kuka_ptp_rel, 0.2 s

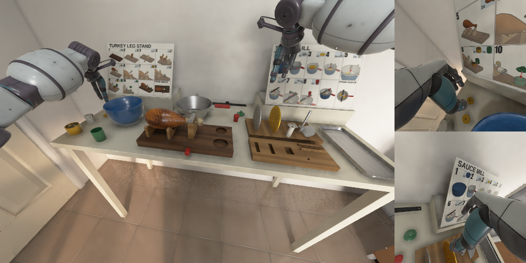R joints 147 45 -94 82 65 -99 81, 889 -368 242, -1 -1 -100, 64 -77 0, 59, tips 21 4 153, 21 112 155, 9 54 93. L joints 122 42 -67 54 46 -82 53, 1002 543 96, 0 0 -100, -70 -71 0, 38, tips 21 -29 153, 34 -87 154, 9 -87 154. Torso joints 279. Base. Head 0 36. Camera 266 1 393, 80 0 -60, 0 -100 0

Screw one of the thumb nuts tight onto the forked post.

R: PTP_REL {A1 0.00, A2 -0.05, A3 -0.01, A4 -0.02, A5 -0.01, A6 -0.02, A7 0.02}
R: GRIP(58.6)
L: PTP_REL {A1 -1.79, A2 0.41, A3 -0.23, A4 0.69, A5 -0.19, A6 1.41, A7 1.13}
L: GRIP(37.4)
